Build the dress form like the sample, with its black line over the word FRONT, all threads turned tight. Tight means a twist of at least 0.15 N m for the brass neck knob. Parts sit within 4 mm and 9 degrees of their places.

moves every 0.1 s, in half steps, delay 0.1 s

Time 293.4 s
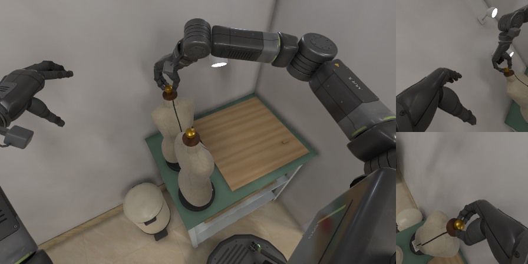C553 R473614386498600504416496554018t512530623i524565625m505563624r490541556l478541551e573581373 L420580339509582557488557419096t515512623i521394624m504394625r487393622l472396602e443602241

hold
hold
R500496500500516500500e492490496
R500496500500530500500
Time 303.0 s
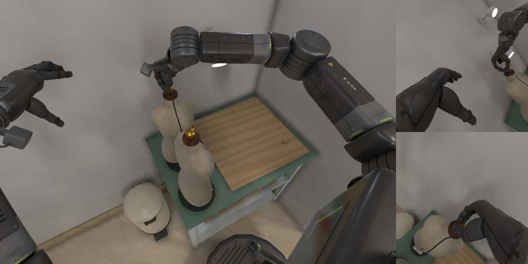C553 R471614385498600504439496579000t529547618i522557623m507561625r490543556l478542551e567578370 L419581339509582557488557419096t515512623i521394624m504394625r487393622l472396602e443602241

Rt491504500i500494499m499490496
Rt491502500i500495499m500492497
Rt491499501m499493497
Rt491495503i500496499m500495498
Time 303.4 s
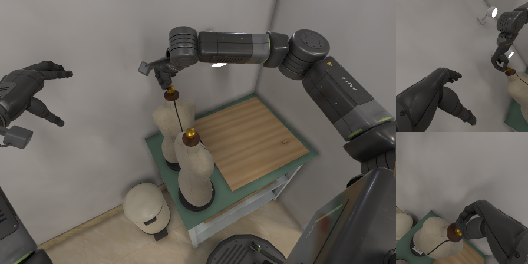C553 R471614385498600504441496581000t526551618i523559624m506556624r490543556l478542551e566577370 L420581339509582557488557419096t515512623i521394624m504394625r487393622l472396602e443602241

Rt492493504i500498500m500496499
R506496496t492490504i501500500m501500500l500499501
R506492496t490479505i501509501m500511501r500499504l500500503
R506490498t491470506i501514501m500520501r500498509l501497506
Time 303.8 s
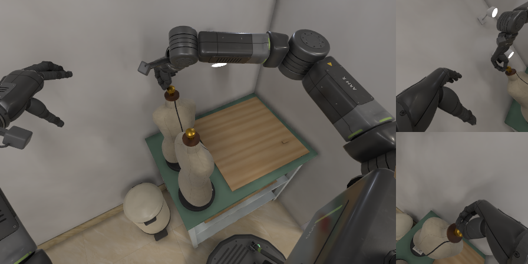C553 R471613385498600504441496581000t524550619i523560625m506555624r490543556l478542551e566577370 L420581339509582557488557419096t515512623i521394624m504394625r487393622l472396602e443602241

R506486498t493469505i500519501m500523501r500498508l501498505
R504484498t494466503
R504484498t494470500r500500502l500500502e494486496
R504472500t498489500r500500502
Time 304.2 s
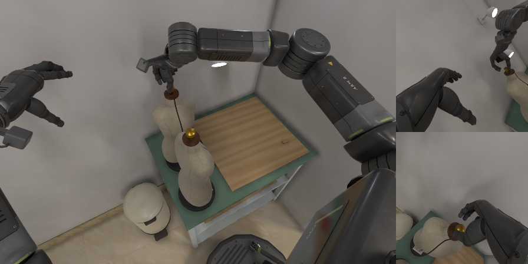C553 R471611385499600504441496581043t516520624i524578626m506578625r490540564l479539557e566576369 L420581339509582557488558419096t515512623i521394624m504394625r487393622l472396602e443602241

R508456501t500501500l500500502
R532456504498498504500t501507501
R568468508492496507500t501505500
R597482516487494511500l501500501
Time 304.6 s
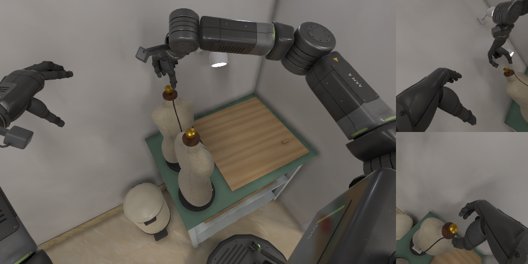C553 R474604385498600504441496580054t514510624i524580626m507580625r490540566l478539558e568572370 L420581339509582557488557419096t515512623i521394624m504394625r487393622l472396602e444602241

R611490521487492513500t500501500
R609496521487492513500
R603498521485492511500e611524513
R585498515487494509500e594518504
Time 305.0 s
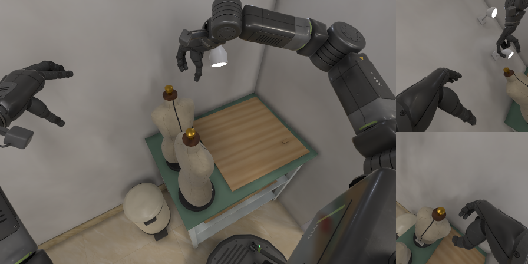C553 R494601389489599495437497578052t515513624i524580626m507580625r490540566l479539559e591577376 L420580339509582557487557419096t515512623i521394624m504394625r487393622l472396602e443602241

R563498510492496507500e572512499
R538498502494496504500e538512498
Re514504499
R502498498
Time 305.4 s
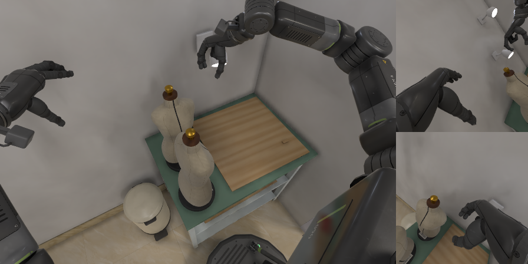C553 R508601392484598487434499575052t515513625i524580626m507580625r490540566l479539559e607580376 L420580339509582557488557419096t515512623i521394624m504394625r487393622l472396602e443602241

hold
hold
hold
hold
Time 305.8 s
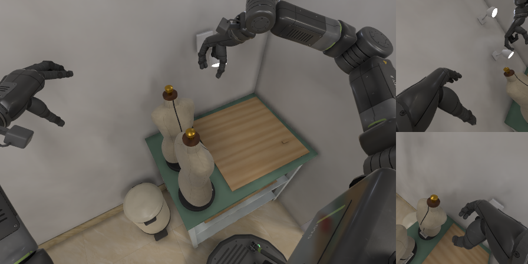C553 R508602392484598487434499575052t515513625i524580626m507580625r490540566l479539559e608580376 L420581339509582557488557419096t515512623i521394624m504394625r487393622l472396602e443602241

R500496496
hold
hold
hold
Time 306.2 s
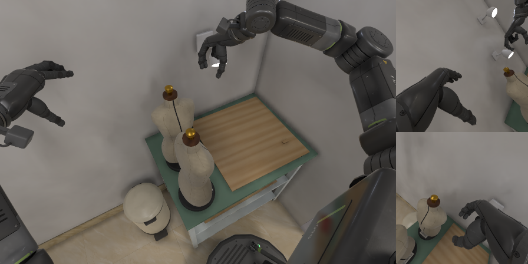C553 R508601392484598487434499575052t515513625i524580626m507580625r490540566l479539559e607580376 L420581339509582557488557419096t515512623i521394624m504394625r487393622l472396602e443602241

hold
hold
hold
hold
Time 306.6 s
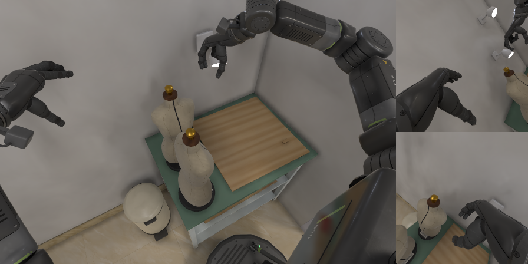C553 R508601392484598487434499575052t515513625i524580626m507580625r490540566l479539559e607580376 L420581339509582557488557419096t515512623i521394624m504394625r487393622l472396602e443602241

done
